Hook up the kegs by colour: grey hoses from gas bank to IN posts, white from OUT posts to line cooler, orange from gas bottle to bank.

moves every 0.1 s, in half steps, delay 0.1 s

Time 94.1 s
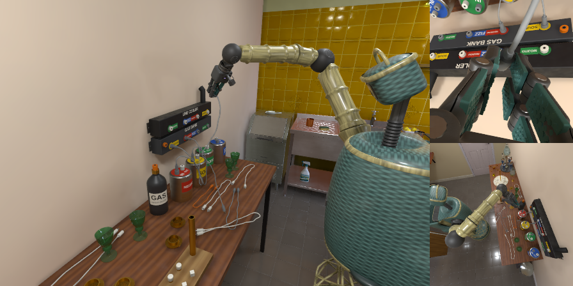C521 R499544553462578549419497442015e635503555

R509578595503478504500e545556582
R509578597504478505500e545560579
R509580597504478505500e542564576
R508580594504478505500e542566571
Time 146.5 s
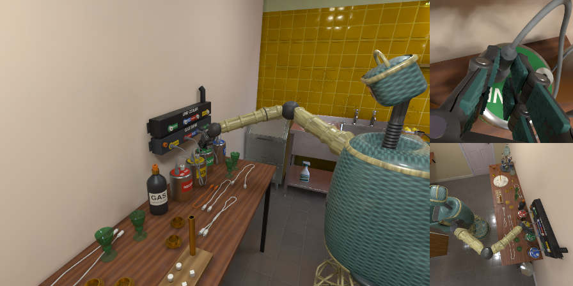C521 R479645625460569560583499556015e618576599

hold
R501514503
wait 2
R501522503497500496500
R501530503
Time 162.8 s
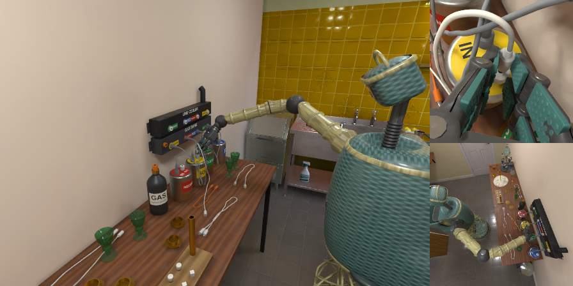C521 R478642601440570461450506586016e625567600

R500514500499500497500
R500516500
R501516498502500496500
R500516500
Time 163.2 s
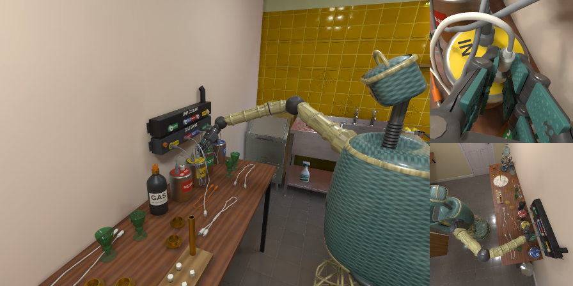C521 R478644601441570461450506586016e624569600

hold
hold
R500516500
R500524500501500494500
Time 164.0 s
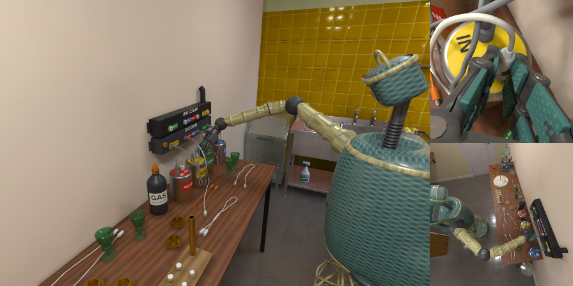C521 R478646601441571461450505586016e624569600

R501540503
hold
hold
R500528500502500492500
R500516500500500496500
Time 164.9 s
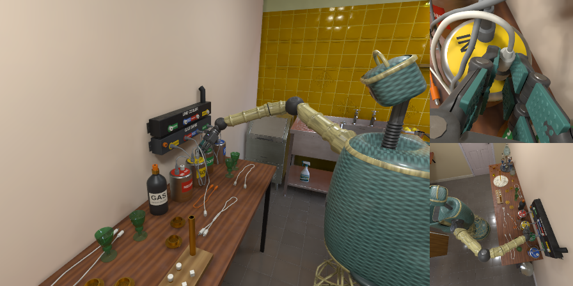C521 R478646601441571461450505586015e624569600

R499492497499500502500
hold
R499492497499500502514
hold
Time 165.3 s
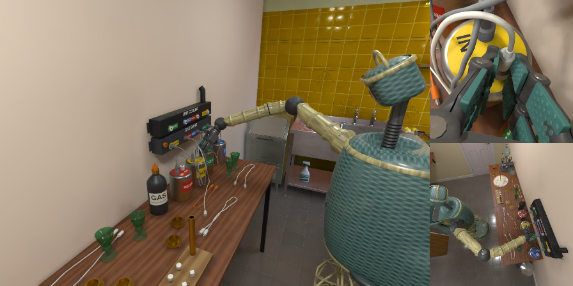C521 R478646601442571461449506586015e624569600

R501496498
hold
hold
hold
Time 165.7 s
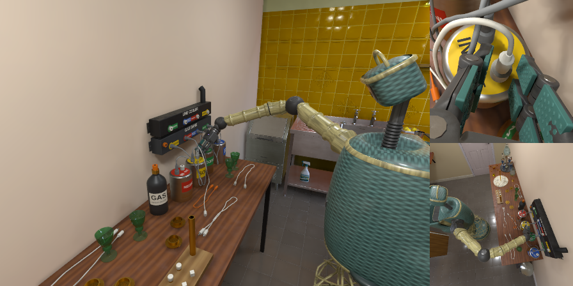C521 R478645601441571461449505586030e624569600

hold
hold
hold
R516484508
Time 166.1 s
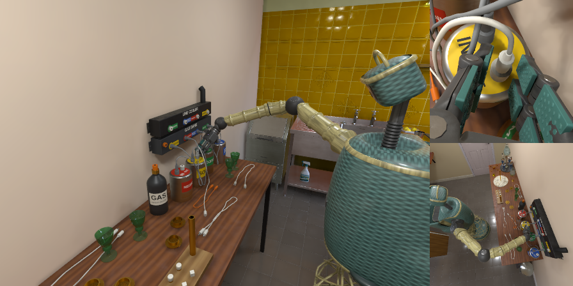C521 R478645601441571461449505586030e624569600

R534462513502498501500
R554440501508488506500
R566430480515474510500
R569432462524458515500e577480513
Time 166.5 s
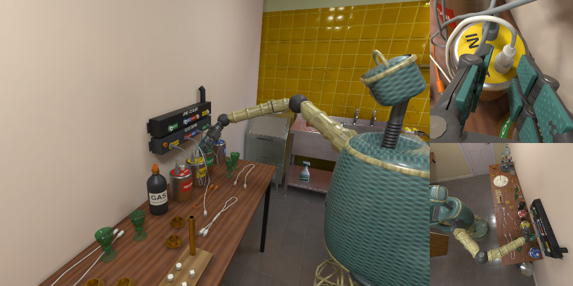C521 R484638602441570461446502584030e632565601

R567438449533444519500e571492514
R562444445537436524500e561500513
R556448444536434526500e553504511
R552454439535434527500e545510510
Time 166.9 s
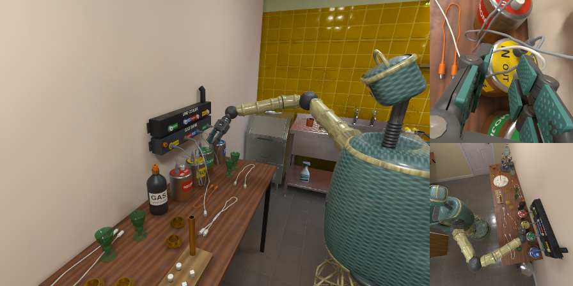C521 R499625593446572455421476556030e648562604

R549462435534432529500
R544472428532432530500
R536482422531432532500
R523504417528432533500e502526510
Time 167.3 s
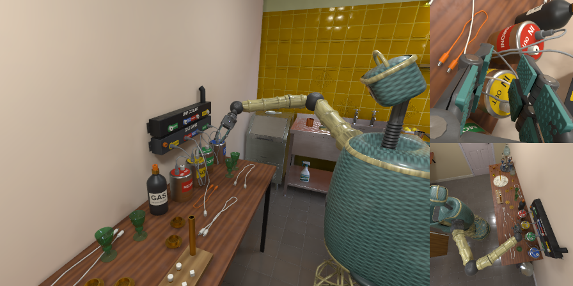C521 R510616580453573450414448505030e657564606

R510522415527430534500e484532510
R496540421525432535500e471534508
R486550427524434537500e459536506
R478558434522434536500e448542505
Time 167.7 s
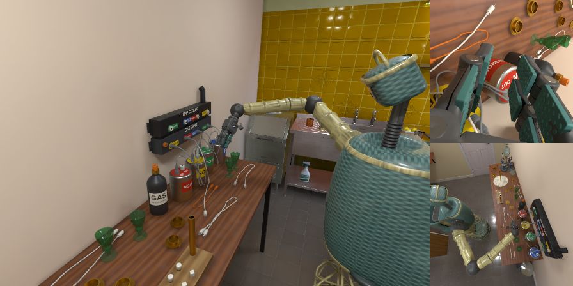C521 R513620563462573443441433454030e654570608

R474560441521436538500
R470564444519436541500
R470564444516434542500
R472562445516436542500e441554497
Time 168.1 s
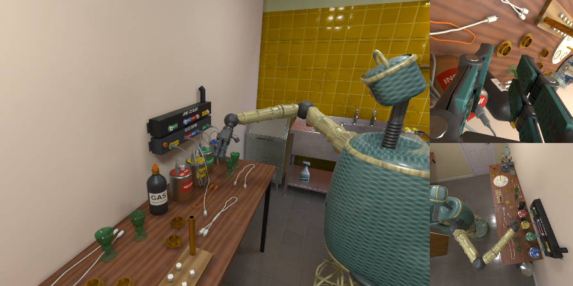C521 R508633549470572438492433426030e643579608

R471562442515436544500e442558495
R470562444513436545500e441560492
R470562444512436547500e438560488
R472564445510436546500e444562487
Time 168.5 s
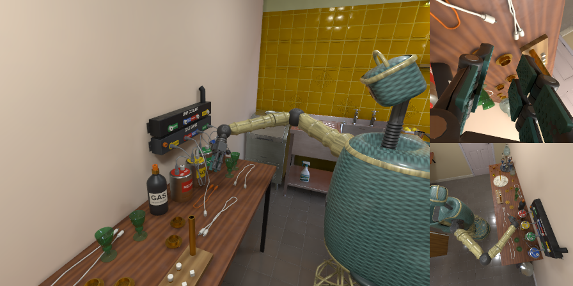C521 R501647537478571433549448430030e629591607

R471566447507436547500e439568482
R470570444505440547500
R470574441505442547500
R473578448504452540500
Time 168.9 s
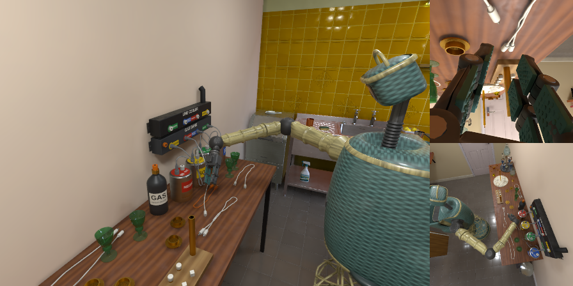C521 R495661526487568428589476461030e616605603

R477576457502464530500e458564476
R486568475502478519500
R497554489500490509500
R501526498500496504500
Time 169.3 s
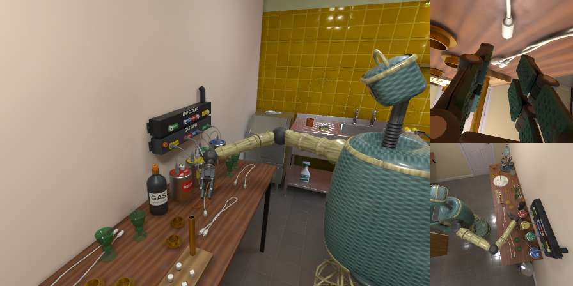C521 R490678516493567426599499489030e607618597

R501508498
hold
hold
hold
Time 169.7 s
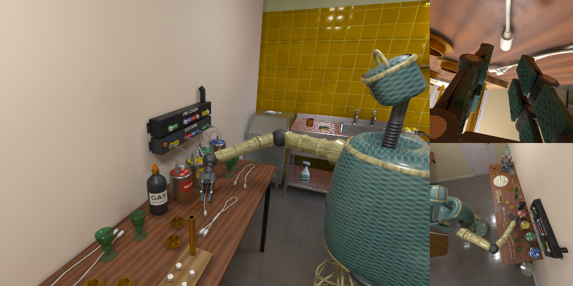C521 R490682516493567426600501491030e606620597

hold
R500498500
R500496500
hold
hold
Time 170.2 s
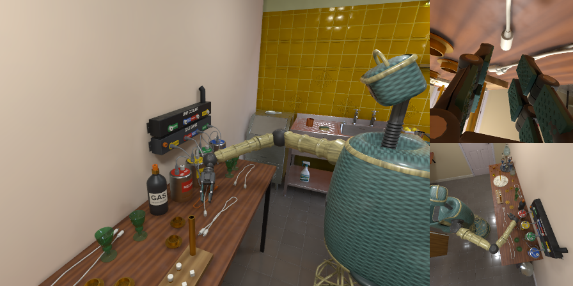C521 R490681516493567426600501491030e607620597

hold
R498514481498504499504
R496528464498506499500
R496538460498506499500
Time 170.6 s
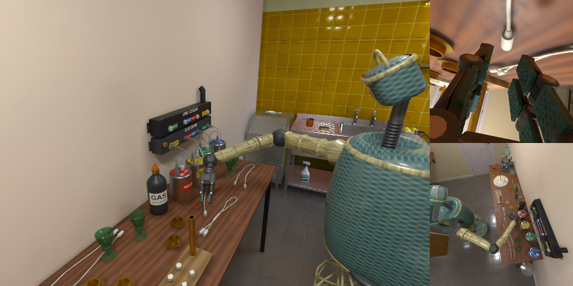C521 R490683514492566426599500489033e606620597

R496538469e495528493
R498536481499502502500e498528495
R500528491
R500514496
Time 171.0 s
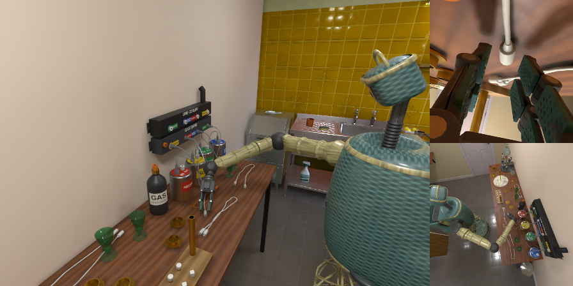C521 R490691508490566425599500487034e604625595

R501506498
R500500500
R500500500500500500466
hold
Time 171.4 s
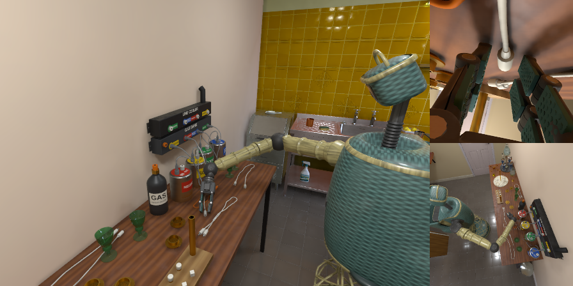C521 R490692508490566425599501487034e604626595

hold
hold
hold
hold
R506476497
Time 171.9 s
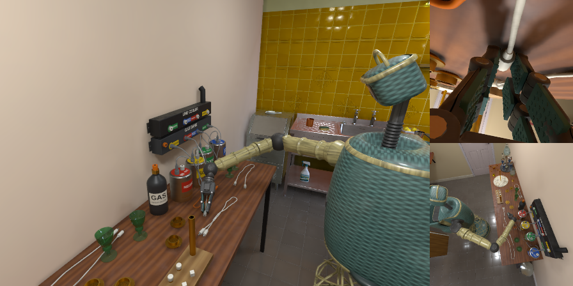C521 R490692508490566425599500487015e604626595

R512450495
R519422498503504499500
R527402505504506497500e533444524
R530390516505512494500
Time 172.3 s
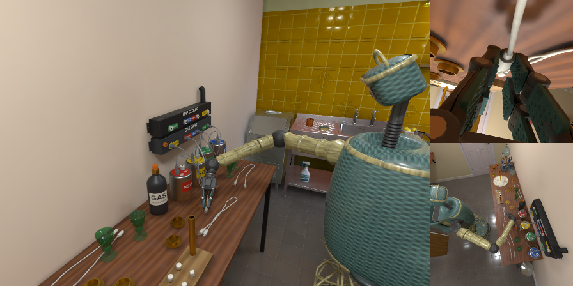C521 R492683508488566426599501485015e607620597

R528388528506518492500
R528386537509524491500e552414525
R529388540511528492500e559412521
R530390542512532490500e557414516
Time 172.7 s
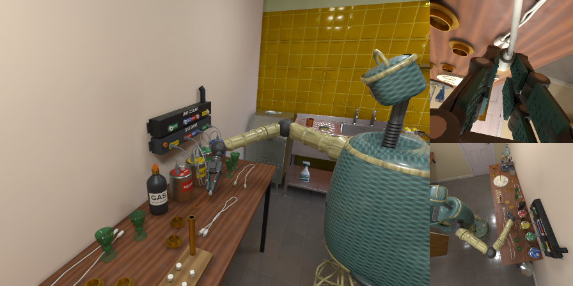C521 R498659513482571432596497472015e617603603

R529392544512534490500
R524390549513536493500
R525394551511536492500e561426504
R523394559510538494500
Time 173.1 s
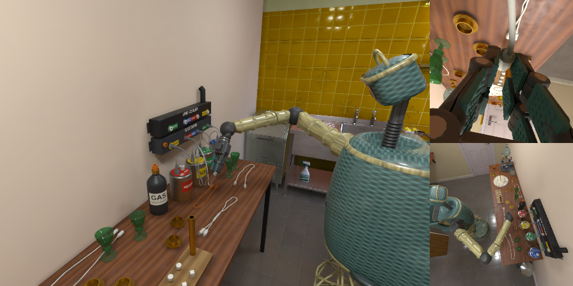C521 R504635523470578444585495448015e630584606

R519402568509538496500
R515408575508538497500
R513414583508538497500e551458497
R509420590508538497500e546470499
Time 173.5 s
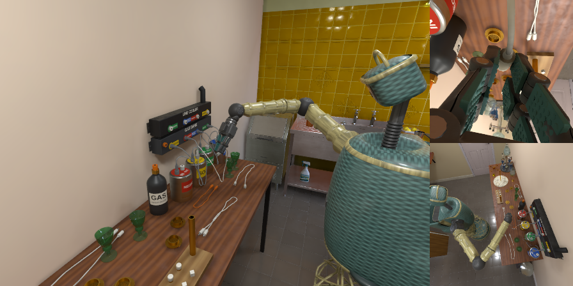C521 R509614538459582460567497426015e644571606

R505426599507538499500
R500434604506538501500
R498440605505540503500
R497442606506540505500e529484497
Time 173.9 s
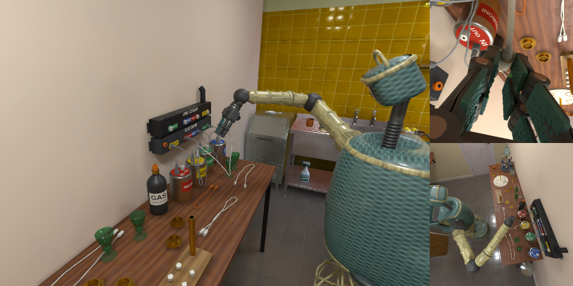C521 R510597560450583476543500410015e654564606

R497442606505538507500e524486497
R498442609503538506500e520486497
R497442611503540508500e518484496
R498446609503540511500e513486496
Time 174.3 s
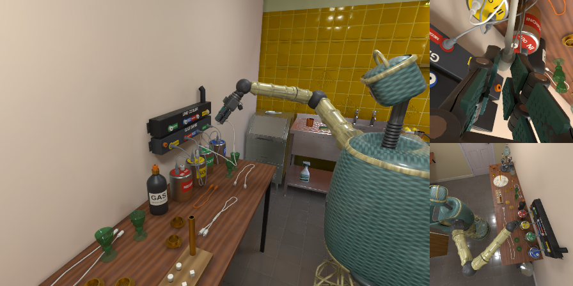C521 R509584583442581494515503401015e659561605

R498448612503538511500e513490496
R501458615503538513500e510494498
R502466618503538515500e511498501
R503478621503534515500e510504503
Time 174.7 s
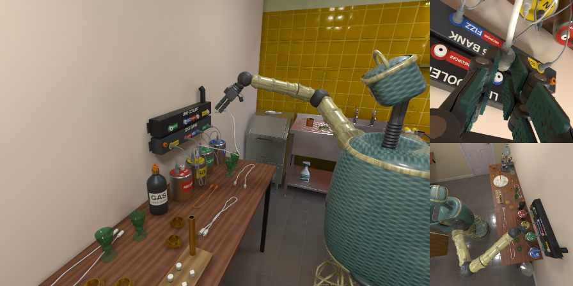C521 R509573608437576512486504401015e662558605

R505490622502532514500e507510504
R506506623502528514500e505516507
R505518620503524513500e503520508
R503526621503516508500e494524508
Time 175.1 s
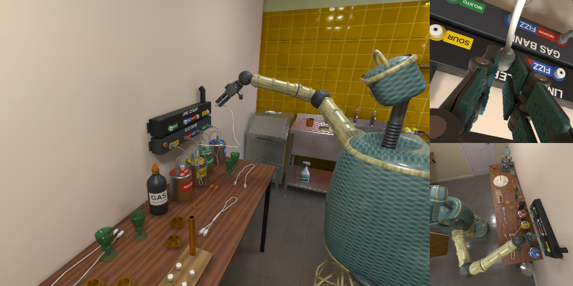C521 R510570634433569528463501407015e664560605

R497530618502510505500e480522508
R480526604e460514504
R464520587e440508498
R455512556e437506495
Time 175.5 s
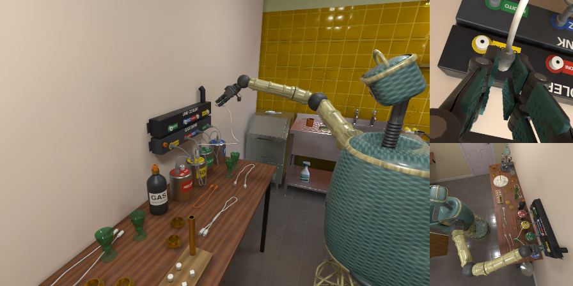C521 R509576659433566533455499411015e660564607

R457504527
R471498508
R489500499
hold
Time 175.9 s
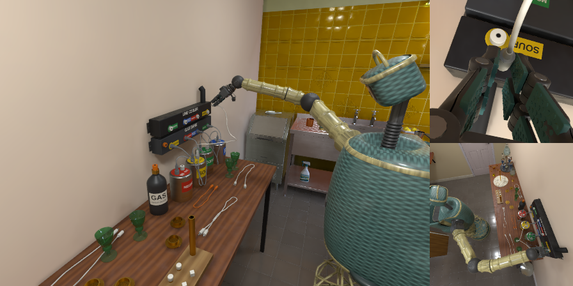C521 R501577668433566534455500411015e649564605

hold
hold
hold
R498496495
